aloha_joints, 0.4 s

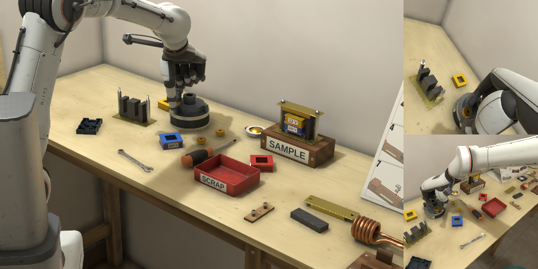R joints 36 20 95 13 37 -45, 639 -339 87, 1 0 -100, 96 -29 1, 18, tips 22 39 176, 21 94 178, 9 62 105, -14 57 94, -30 55 85. Torso joints 371. Base. Camera -1066 -263 799, 90 -8 -43, -8 -100 1
[0.627, 0.343, 1.655, 0.235, 0.638, -0.777, 0.13, 0.022, 0.039, 0.176, 0.021, 0.094, 0.178, 0.009, 0.062, 0.105, -0.014, 0.057, 0.094, -0.030, 0.055, 0.085, 0.371, 0.000, 0.000, 0.000]

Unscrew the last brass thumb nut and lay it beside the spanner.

[0.626, 0.340, 1.656, 0.230, 0.637, -0.778, 0.09, 0.021, 0.043, 0.176, 0.021, 0.088, 0.178, 0.009, 0.062, 0.104, -0.014, 0.057, 0.093, -0.030, 0.055, 0.085, 0.371, 0.000, 0.000, 0.000]
